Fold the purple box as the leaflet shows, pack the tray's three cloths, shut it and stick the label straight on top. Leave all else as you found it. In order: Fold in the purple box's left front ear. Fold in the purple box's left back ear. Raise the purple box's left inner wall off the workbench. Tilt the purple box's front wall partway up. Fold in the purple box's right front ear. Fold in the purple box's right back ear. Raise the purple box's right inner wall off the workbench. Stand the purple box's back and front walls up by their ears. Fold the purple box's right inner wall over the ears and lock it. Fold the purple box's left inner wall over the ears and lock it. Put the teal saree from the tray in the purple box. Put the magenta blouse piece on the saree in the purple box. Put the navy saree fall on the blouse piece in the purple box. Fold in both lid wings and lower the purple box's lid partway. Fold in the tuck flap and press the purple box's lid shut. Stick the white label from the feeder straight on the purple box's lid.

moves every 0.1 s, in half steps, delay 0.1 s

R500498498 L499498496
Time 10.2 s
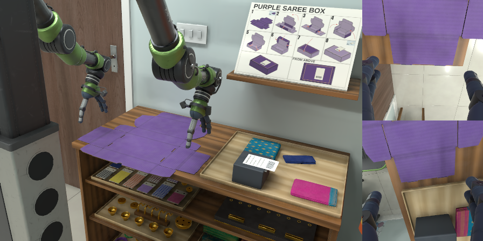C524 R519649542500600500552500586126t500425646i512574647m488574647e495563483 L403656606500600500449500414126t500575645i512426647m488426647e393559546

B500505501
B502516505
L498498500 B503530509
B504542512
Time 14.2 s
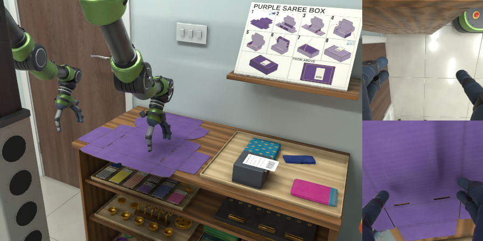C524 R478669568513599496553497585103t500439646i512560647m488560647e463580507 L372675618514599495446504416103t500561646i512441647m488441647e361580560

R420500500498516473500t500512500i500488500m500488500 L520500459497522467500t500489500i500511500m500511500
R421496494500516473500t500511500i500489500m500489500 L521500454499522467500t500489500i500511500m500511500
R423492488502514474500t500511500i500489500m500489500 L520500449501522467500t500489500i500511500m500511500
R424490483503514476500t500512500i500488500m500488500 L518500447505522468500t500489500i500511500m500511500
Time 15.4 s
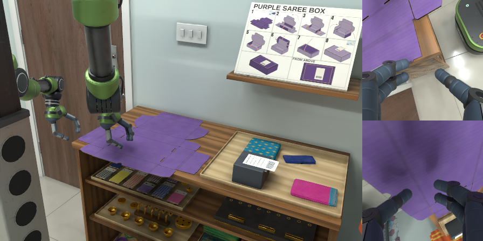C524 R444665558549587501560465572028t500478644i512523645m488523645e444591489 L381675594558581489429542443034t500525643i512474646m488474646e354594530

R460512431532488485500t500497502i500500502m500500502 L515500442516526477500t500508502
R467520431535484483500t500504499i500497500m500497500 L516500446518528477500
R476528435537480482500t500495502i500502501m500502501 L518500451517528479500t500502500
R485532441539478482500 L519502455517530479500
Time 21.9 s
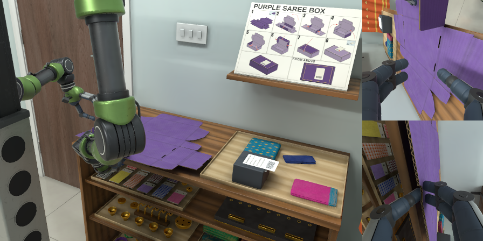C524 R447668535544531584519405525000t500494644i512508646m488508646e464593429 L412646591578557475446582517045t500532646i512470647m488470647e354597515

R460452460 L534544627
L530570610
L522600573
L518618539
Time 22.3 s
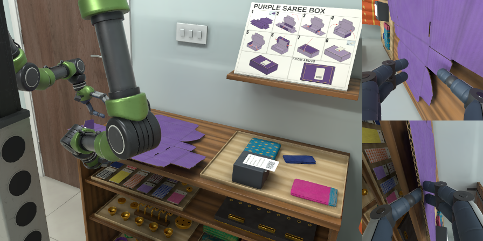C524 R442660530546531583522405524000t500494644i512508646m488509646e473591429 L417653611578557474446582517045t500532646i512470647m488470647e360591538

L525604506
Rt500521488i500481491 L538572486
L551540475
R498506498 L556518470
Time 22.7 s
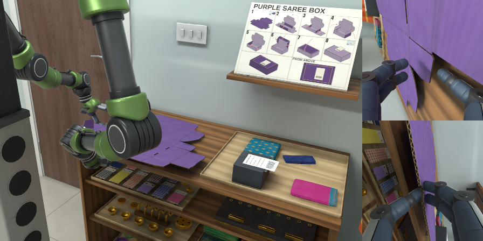C524 R441660529546531583522405523000t500494644i512507646m488509646e473591429 L422669613578557474446582517045t500532646i512470647m488470647e365586549

R497536495498500498500 L544506477
R495570493497498493500
R496598491494498490500
R494604490494498490500t500516491i500485493m500484493
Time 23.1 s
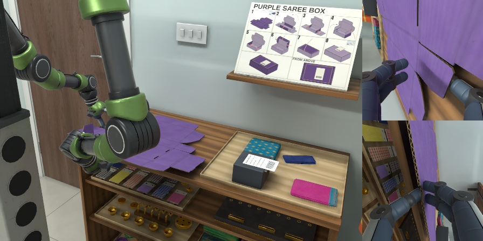C524 R441667529546531583520405524000t500494644i512507646m488508646e472592431 L429670610578557475445582518045t500532646i512470647m488470647e368586548

R496578491494498492500t500506497i500495498m500495498
R497544493t500499500i500501500m500501500 L498498498
Rt500499500i500502500m500503500
Rt500498500i500503500m500504500
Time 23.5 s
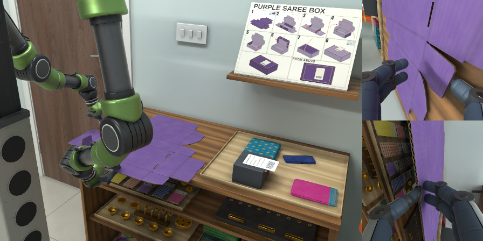C524 R441679528547531583515405527001t500491645i512509646m488509646e467594437 L429670610578557475445582517045t500532646i512470647m488470647e368586548

Rt500497499i500503500m500505500
Rt500489500i500510500m500509500
Ri500510500
Rt500492501i500507500
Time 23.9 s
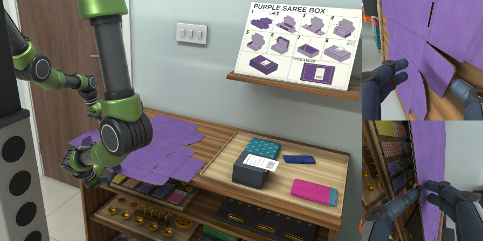C524 R441679528546531583515405527013t500485644i512515646m488515646e467594437 L429670610578557475445582517045t500532646i512470647m488470647e368586548

hold
hold
hold
R496500454500498500500t500490500i500509500m500509500
R496496417498492498500t500495500i500505500m500505500
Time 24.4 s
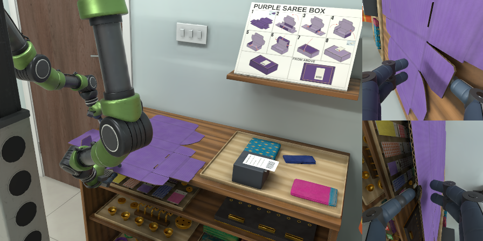C524 R441679528546531583516405527022t500480645i512520646m488519646e467594437 L429670610578557475445582517045t500532646i512470647m488470647e368586548

R494484421485480484500t500488500i500512500m500512500
R493468457470468470500t500483500i500517500m500517500
R491458494458462462500t500476500i500524500m500524500
R489452512450460460500t500473500i500527500m500528500
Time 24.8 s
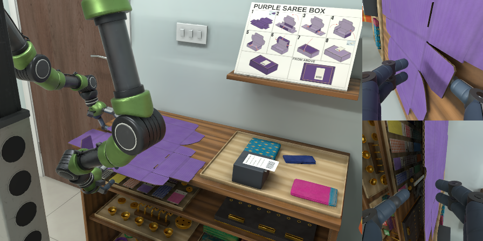C524 R439677518541534585507406534045t500468645i512531647m488530646e476592436 L429670610578557475445582518045t500532646i512470647m488470647e368586548

R491450521445460463500i500520500
R494450525442462466500
R503456533441462472500
R509464541440460476500
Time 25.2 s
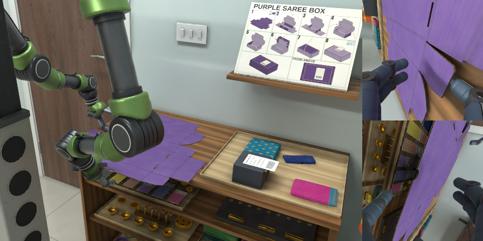C524 R438670520532551580478422558097t500442645i512556647m488557647e473592432 L429670610578557475446582517045t500532646i512470647m488470647e368586548

R517474551441460480500
R523484561441458480500
R531492571440458482500
R539500581438456484500
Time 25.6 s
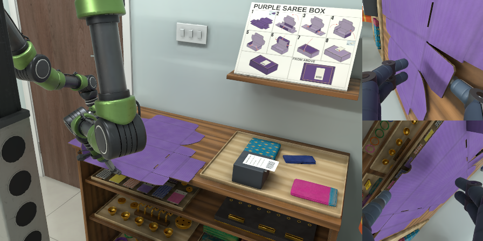C524 R440665528522572566455448573099t500441645i512558647m488558646e463594432 L429670610578557475445582518045t500532646i512470647m488470647e368586548

R547504589435454489500
R554508595434452491500
R559512600433448497500
R565518603434444501500
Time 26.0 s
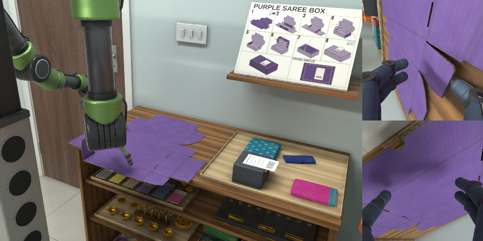C524 R447666541514590542434477572099t500441645i512558647m488558646e451598449 L429670610578557475445582517045t500532646i512470647m488470647e368586548

R571522602435440506500
R573522595440440509500
R555514566457456509500 Lt500499499
hold
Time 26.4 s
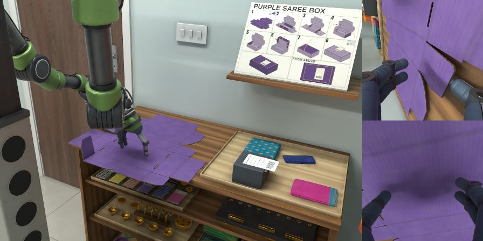C524 R458671557503599510414497552099t500441645i512558647m488558646e448595476 L429670610578557475445582517045t500532646i512470647m488470647e367586547

hold
hold
R500498498
hold
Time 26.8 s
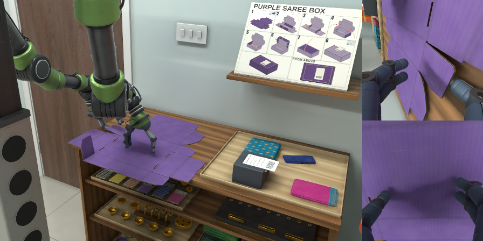C524 R461671561500600499409500542099t500441645i512558647m488558646e448592485 L429670610578557475446582518044t500531645i512470647m488470647e367586547

Lt500500501
R500504500
R500514500
R498522500
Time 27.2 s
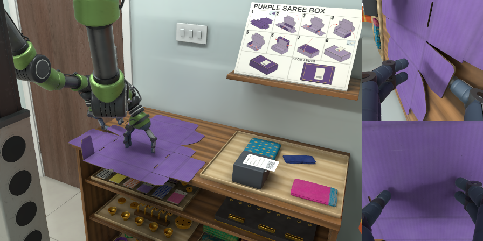C524 R462672561500600499409500542099t500441645i512558647m488558646e448592485 L429670610578557475446582517045t500532645i512470647m488470647e367586547

R498526502
R498528502502498498500
R500528502
R500524502 L509484498
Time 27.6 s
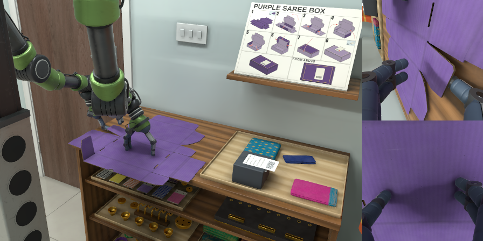C524 R461675562500600500409500542099t500441645i512558647m488558646e448592487 L429670610578557475446582517045t500532646i512470647m488470647e367586547

L521462499
L538444494
L553438483
Rt500500501i500501501 L566446472t500498499
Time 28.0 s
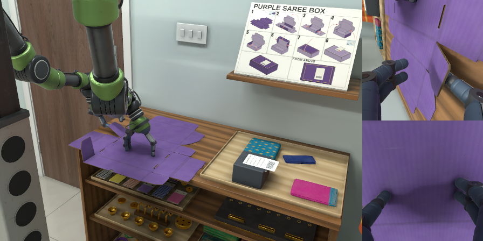C524 R461676562499600501409499541099t500441645i512557646m488557646e448591488 L431666609578557475445582518046t500532646i512470647m488470647e368587546

Ri500502501 L576462462
L582484457
Rm500502501 L582510457
Rt500501501 L575530460
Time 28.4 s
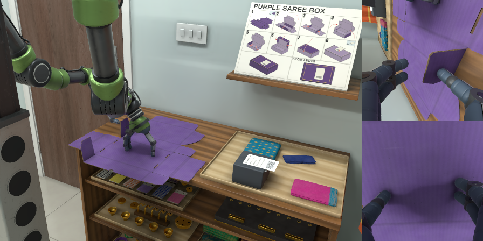C524 R461676562499600501409499541099t500440645i512557646m488557646e448591488 L444659603578558475445582518045t500531645i512470647m488470647e372588541

R500520498 L563544467
Ri500503501 L547542476
L527530488
L502502500
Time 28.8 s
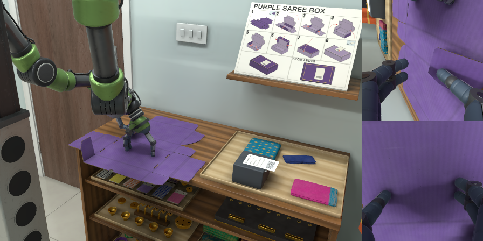C524 R461676562500600501409499541099t500441646i512557647m488557647e448591488 L453664598578557475445582518044t500531645i512470647m488470647e375587542

Ri500503500 L474470515t500500501
Rm500503500 L451450528t500501501
L430446535
Rt500501500 L421460539
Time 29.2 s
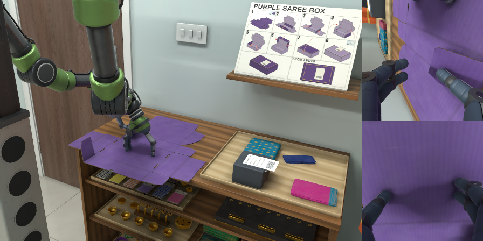C524 R461676562499600501409499541099t500441646i512557647m488557647e448591488 L451662600578557475445582518044t500530645i512470647m488470647e374587541

Ri500504500 L414478544
L426494538
L451500526
Rt500500499
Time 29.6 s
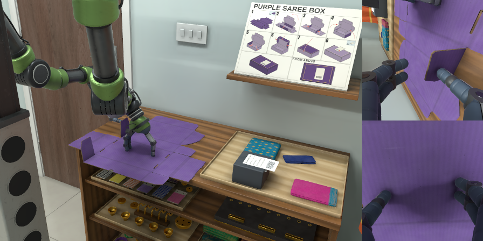C524 R461676562499600501409499541099t500441646i512557647m488558647e448591488 L438657606578557475446582518044t500531646i512470647m488470647e369589542

Rt500500499
Rt500501500i500504500m500503499
Rt500500501
Ri500504500
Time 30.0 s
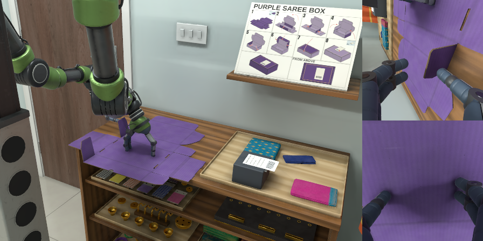C524 R461676562499600501409498541099t500441644i512558647m488558647e448592488 L435657608578557475446582518044t500531646i512470647m488470647e368588542

hold
Rm500499500 L502500502
Ri500505500
Rt500501501m500498501 L502500502
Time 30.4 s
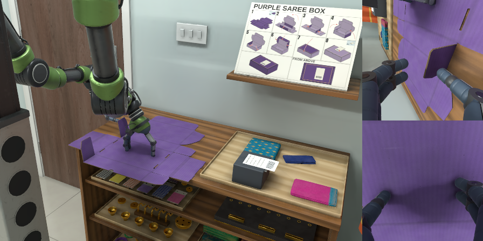C524 R461676562499600500409499541101t500440645i512557646m488560646e448591488 L435657608578557475446582518044t500531646i512470647m488470647e368588543

hold
R500520498500502498500i500506501
hold
hold
Ri500506500m500498500 L516500528502492498500
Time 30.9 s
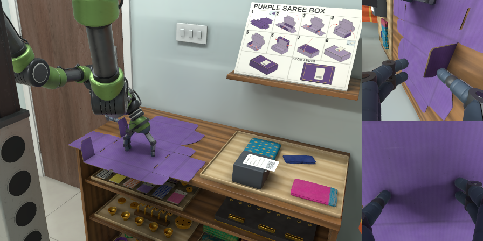C524 R461676562499600500409499541100t500441646i512557647m488559647e448591488 L435657608578557475446582518044t500531646i512470647m488470647e368588543

L533498555503484497500
Rm500499500 L555498566504476493500
Ri500507500 L569502555502472492500
L582514527498472491500
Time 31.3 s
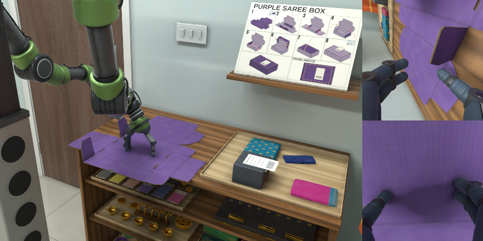C524 R461676562499600500409499541100t500441646i512557647m488558647e448591488 L442657617582555484446583513044t500531646i512470647m488470647e372584549

L582524502496476491500
Rt500501500 L555522482495484495500
L523512472
L500498473498496498500
